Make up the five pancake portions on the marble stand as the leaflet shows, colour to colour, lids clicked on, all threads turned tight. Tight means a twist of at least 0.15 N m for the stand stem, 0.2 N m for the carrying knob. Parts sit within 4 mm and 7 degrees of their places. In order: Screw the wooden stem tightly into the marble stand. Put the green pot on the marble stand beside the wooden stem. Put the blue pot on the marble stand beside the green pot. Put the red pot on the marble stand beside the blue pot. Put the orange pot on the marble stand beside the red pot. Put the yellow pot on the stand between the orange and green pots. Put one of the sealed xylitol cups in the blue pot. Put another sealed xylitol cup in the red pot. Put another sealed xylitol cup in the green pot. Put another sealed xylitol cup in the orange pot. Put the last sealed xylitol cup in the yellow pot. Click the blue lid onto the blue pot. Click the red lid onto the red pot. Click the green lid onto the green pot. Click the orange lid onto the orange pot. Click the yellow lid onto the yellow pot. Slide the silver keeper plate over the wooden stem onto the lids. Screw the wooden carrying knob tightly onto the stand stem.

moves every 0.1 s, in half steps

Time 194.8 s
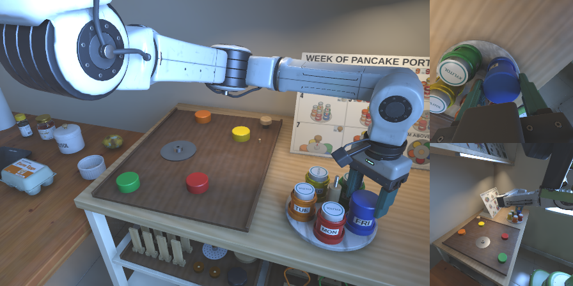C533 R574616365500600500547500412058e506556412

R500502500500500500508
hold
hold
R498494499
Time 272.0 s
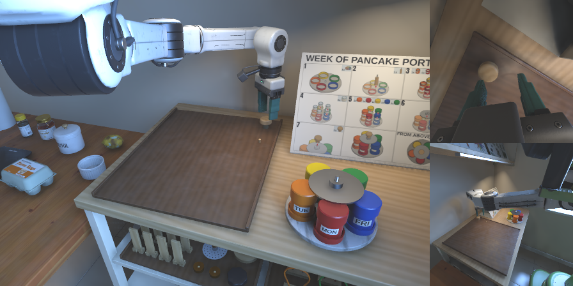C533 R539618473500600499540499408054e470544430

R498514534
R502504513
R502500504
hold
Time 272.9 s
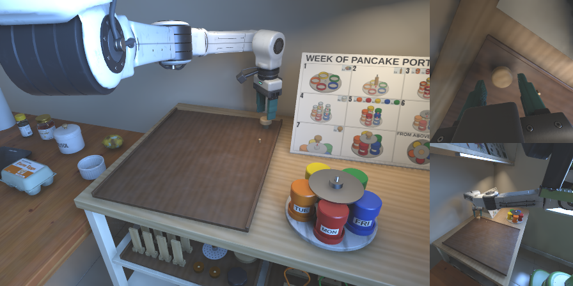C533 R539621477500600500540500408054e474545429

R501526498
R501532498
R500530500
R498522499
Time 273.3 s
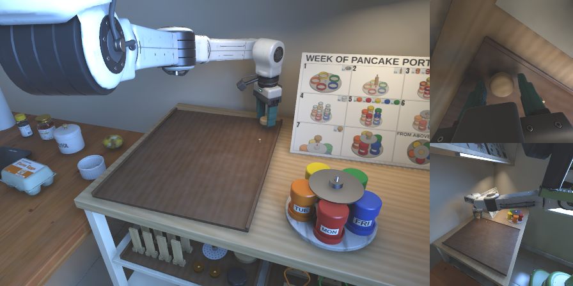C533 R539627477500600500540500408054e475549428

R498512499
hold
hold
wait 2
R500498500500498500460
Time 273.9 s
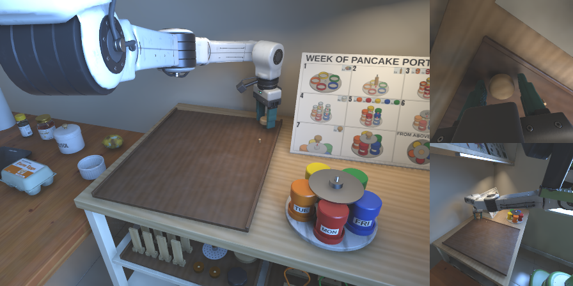C533 R539628477500600500540500409054e476550428

R500498500500498500460
R500500500500500500460
hold
hold
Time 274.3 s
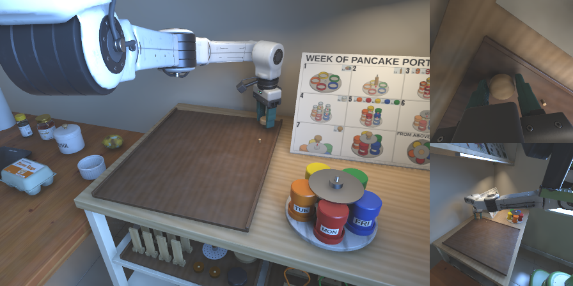C533 R539628477500600500541500409042e476550428

R501498498500500500460
R500498500500500500461
R500498500
hold
R500492500
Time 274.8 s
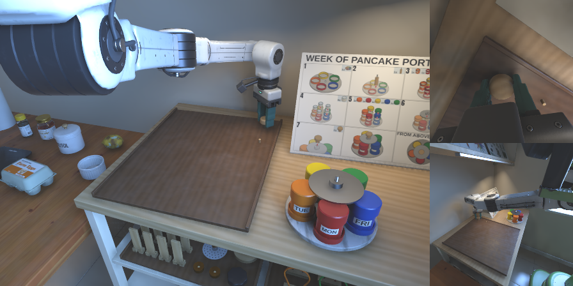C533 R539628477500600500541500409038e476550428

R501482498
R501458491500496500500
R503438479500492500500e468464514
R508424460500484500500
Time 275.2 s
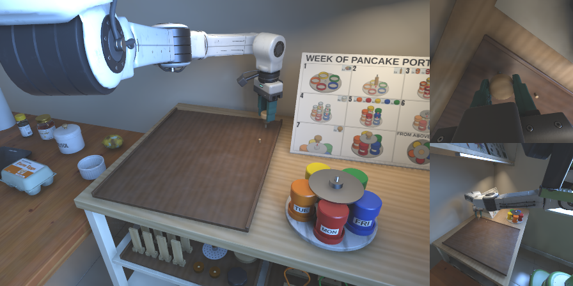C533 R539622476500600500543500409038e472545429

R512422442500476500500
R516424428500472500500
R517428421497468501500
R518432415497466501500e487470506
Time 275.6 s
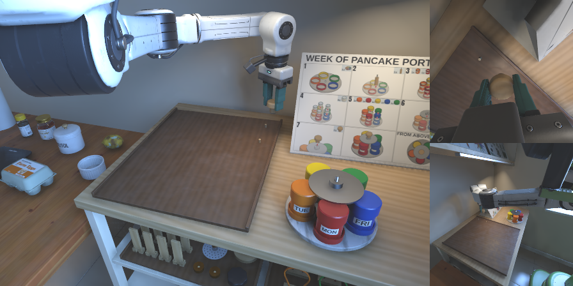C533 R542604461500600501560500420038e465539432

R518434415497466501500e494466506
R519448411500464500500
R522464408500462500500
R521482407497462501500
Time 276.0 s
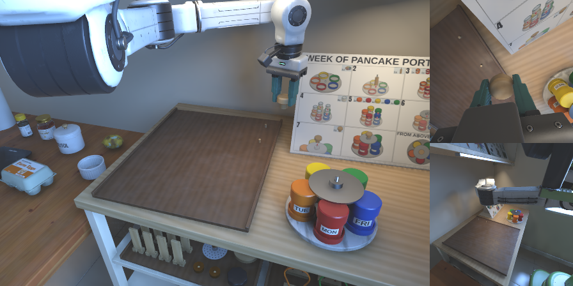C533 R546594445500600501577500436038e464534432

R521492407497464501500
R521498407498464499500e523504497
R522498406500462500500
R521500407500462500500
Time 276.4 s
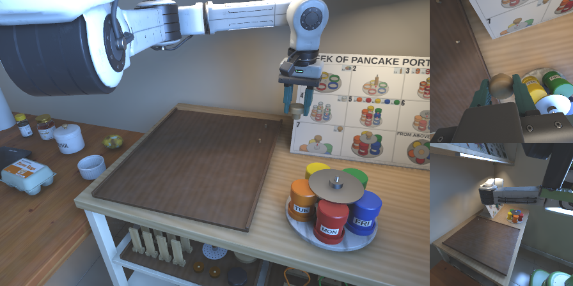C533 R550592423500600500593500462038e468535432

R521500407500462500500
R520498409498462499500
R520498409498462499500e544510489
R521500407500464500500e549506488
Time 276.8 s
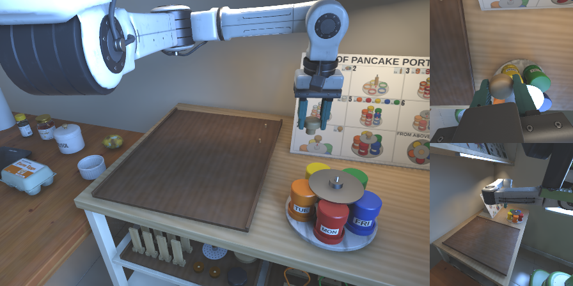C533 R555592404500600500599500489038e477538430

R521500407500464500500e553506485
R521500407500462500500e554508484
R519500411498462499500
R517500421500468500500
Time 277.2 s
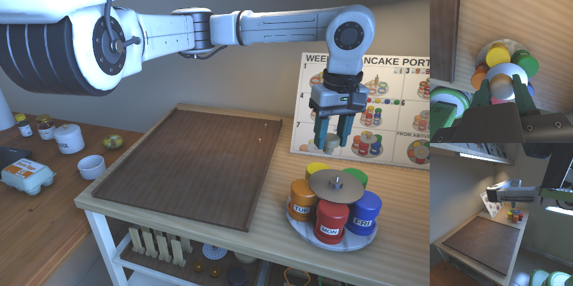C533 R559592384500600500599500516038e488539426

R512500437499476502500
R508500460498484499500
R504498481498492499500
R501498494
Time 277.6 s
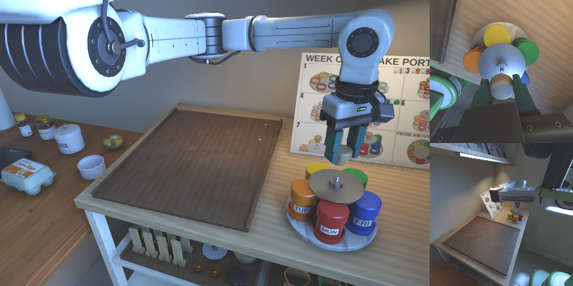C533 R561592375500600500596500529038e494541424

hold
hold
hold
R500508500
R500518500
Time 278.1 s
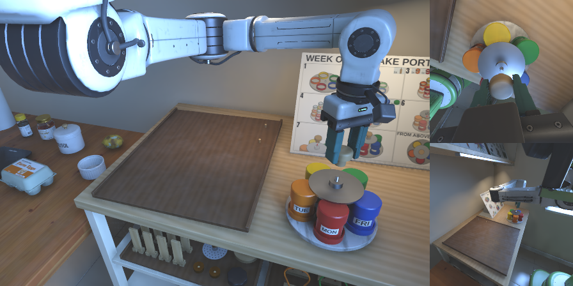C533 R561593375500600500596500529038e495542423

R502528501
R500532500
R500528500e498508499
R500518500
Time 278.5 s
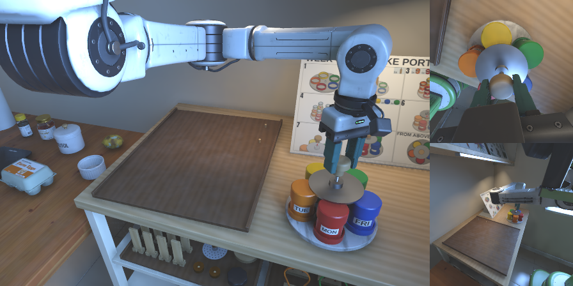C533 R561599375500600500596500529038e494545423

R500512500
R500512500
R500510500
R498510499
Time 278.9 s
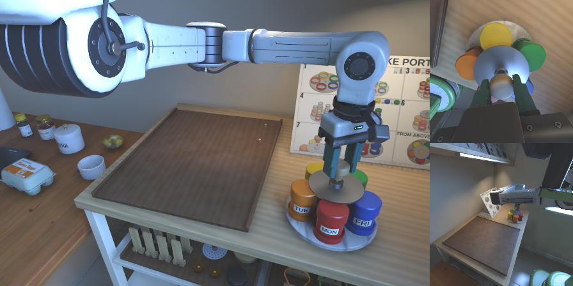C533 R561602375500600500596500529038e494546423

hold
hold
R500502500502544501500
R498502499502590501500e505480503
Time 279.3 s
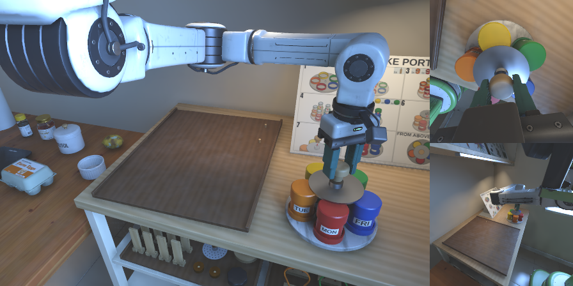C533 R561602375500600500598500518038e494546423

R498502499500612500500
R498502499500614500500e502478504
R498502499502614501500
R500502500500614500500e502478504
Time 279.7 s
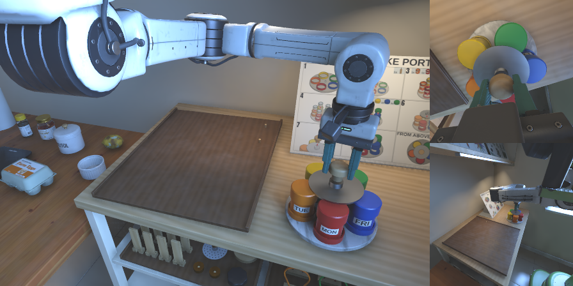C533 R561602375500600500580500440038e494541424

R500502500500614500500
R500502500502614501500
R500502500500614500500e503480502
R500502500500614500500
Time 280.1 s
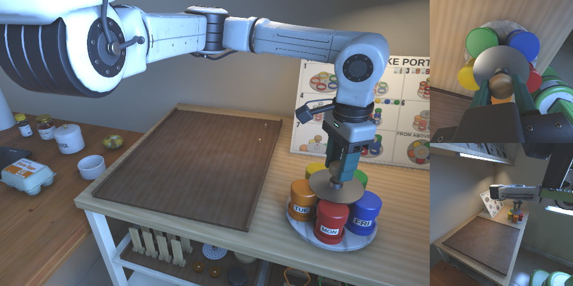C533 R561602375500600500521500402038e495537424

R500502500502614501500
R500502500500614500500e504482500
R500502500500614500500
R500502500500614500500
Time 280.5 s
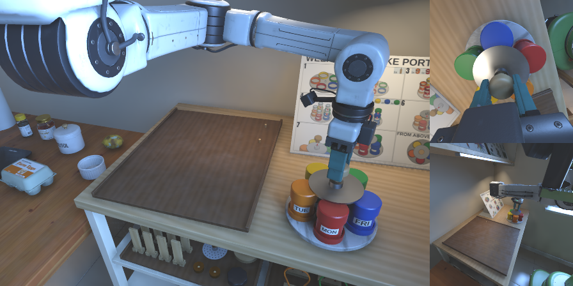C533 R561602375500600500434500425038e496534424

R500502500500614500500e502488501
R500500500500614500500
R500500500500614500500
R500500500500612500500e503490499
